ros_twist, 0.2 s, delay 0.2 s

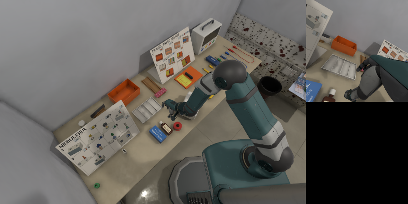R 437 319 952, -2 23 -97, 92 38 7, 44, tips 15 6 124, 15 87 125, 6 44 74. Base. Camera -32 446 1904, 50 -4 -87, -8 -100 1

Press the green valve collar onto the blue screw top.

twist: {linear: {x: -0.152, y: 0.172, z: -0.025}, angular: {x: 0.18, y: 0.08, z: 0.24}}
gripper: {position: 0.044}
thumb: {thumb_x: 0.000, thumb_y: 0.000, thumb_z: 0.000}
index: {index_x: 0.000, index_y: 0.000, index_z: 0.000}
middle: {middle_x: 0.000, middle_y: 0.000, middle_z: 0.000}
cmd_vel: {linear: {x: 0.000, y: 0.000}, angular: {z: 0.00}}
